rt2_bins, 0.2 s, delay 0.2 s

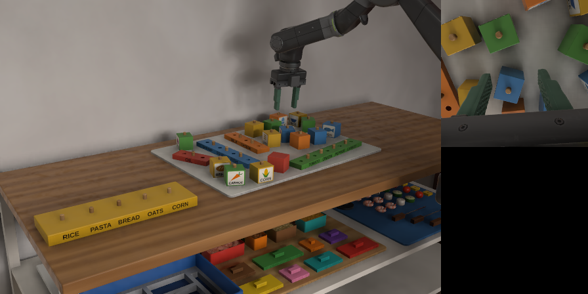R 740 145 119, 9 -2 -100, -16 -99 0, 56. Base. Camera -506 1238 541, 79 -52 -33, -55 -83 1

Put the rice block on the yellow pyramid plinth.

0 149 92 121 129 136 138 124 128 128 128
